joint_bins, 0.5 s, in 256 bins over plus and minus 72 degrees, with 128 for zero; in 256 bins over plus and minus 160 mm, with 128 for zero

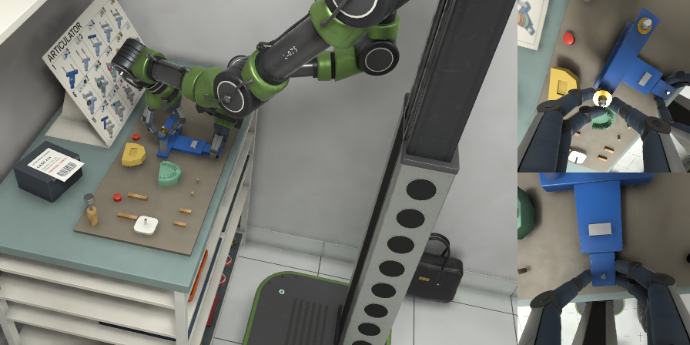R joints -11 -14 95 41 -67 84, 398 -96 889, 21 0 -98, 0 -100 0, 28, tips 0 -23 145, 12 22 146, -12 22 145. L joints -25 31 52 30 -108 50, 526 -43 961, 2 0 -100, -92 -39 -1, 11, tips 0 16 144, 12 -20 147, -12 -4 143. Torso joints 831. Base. Camera 103 1089 1947, 10 -72 -68, -97 -21 8

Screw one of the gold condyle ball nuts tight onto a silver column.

128 128 128 128 128 128 26 128 128 128 128 128 128 128 128 128 132 108 160 150 168 207 35 128 130 128 128 125 128 128 125 128 128 128 128 128
